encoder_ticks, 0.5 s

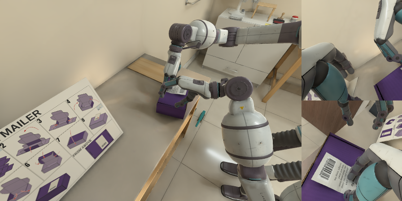R joints 86 38 -55 102 79 -80 -25, 696 -75 896, -3 -14 -99, 19 97 -14, 25, tips 22 36 153, 30 81 155, 6 81 155. L joints 49 24 -32 135 -12 -84 32, 670 99 956, 53 11 -84, -85 9 -53, 61, tips 21 -17 153, 30 -99 155, 6 -100 154. Torso joints 417. Base. Camera 640 544 1416, 18 -65 -74, -96 -29 2
3023,2479,1419,3210,2948,1132,1764,25,22,36,153,30,81,155,6,81,155,2600,2322,1678,3589,1910,1095,2412,61,21,-17,153,30,-99,155,6,-100,154,417,0,0,2048

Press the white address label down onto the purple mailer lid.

3021,2477,1410,3204,2936,1131,1763,30,22,35,153,29,90,156,6,82,155,2602,2324,1682,3584,1913,1100,2412,62,21,-17,153,30,-99,155,6,-100,154,416,0,0,2048
